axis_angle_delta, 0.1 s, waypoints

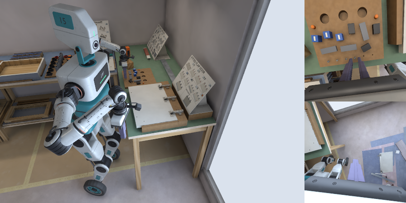R 378 -340 279, 0 0 -100, 0 -100 0, 0. L 93 554 39, 0 0 -100, 40 -92 0, 21. Base. Camera 636 -933 1028, -14 76 -64, 98 19 1

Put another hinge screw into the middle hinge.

right position: 0.0 0.0 0.0; rotation: 0.77 0.64 -0.01 0.2
left position: -0.1 0.0 -1.3; rotation: 0.39 -0.39 -0.84 0.5
base: 0.0 0.0 0.0
